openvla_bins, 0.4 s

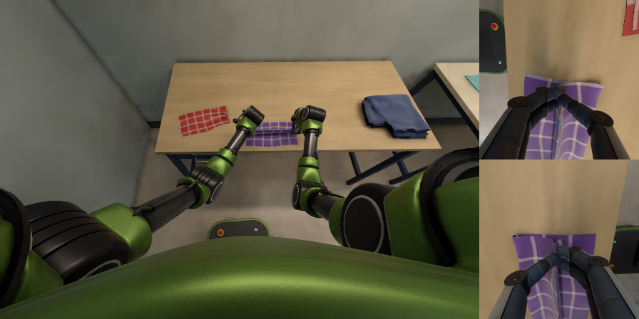R 302 -162 951, 0 39 92, 9 92 -38, 0, tips 0 -8 146, 12 5 147, -12 5 147. L 51 -155 949, 0 39 92, -5 -92 39, 0, tips 0 7 145, 12 -6 146, -12 -6 146. Base. Camera 1661, 0 -42 -91

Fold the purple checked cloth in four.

129 144 123 104 131 133 0 128 128 128 128 128 128 128 128 128 129 142 124 105 130 131 1 128 128 128 128 128 128 128 128 128 128 128 128
